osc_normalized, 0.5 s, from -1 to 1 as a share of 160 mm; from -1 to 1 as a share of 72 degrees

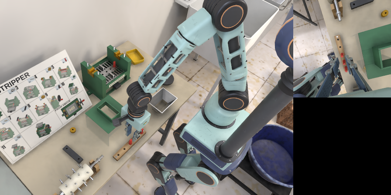R 253 294 859, 0 0 -100, 100 0 0, 26. Base. Camera -7 683 1749, 31 -52 -80, -75 -64 13

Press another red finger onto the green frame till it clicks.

[0.001, 0.009, -0.301, -0.007, -0.001, 0.000, 0.62, 0.000, 0.000, 0.000]
